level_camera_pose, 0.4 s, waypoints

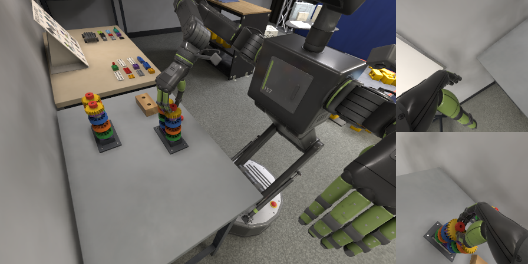R -56 385 494, 0 100 0, -73 0 -68, 17, tips 14 32 124, 24 65 125, 6 63 125, -10 40 64, -21 39 58. L 221 256 121, 0 100 0, 85 0 53, 96, tips 15 12 123, 21 -106 124, 4 -106 125, -13 -107 122, -28 -104 102. Base. Camera 565, 5 71 70, 100 -7 0
R486596373500600500427500432017t500500500i500500500m500500500r500500500l500500500 L555564280500600500585500553096t500500500i500500500m500500500r500500500l500500500 B500500500

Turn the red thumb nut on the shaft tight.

R486596373500600500401500510001t502511497i499493498m499495499r500500495l500501496
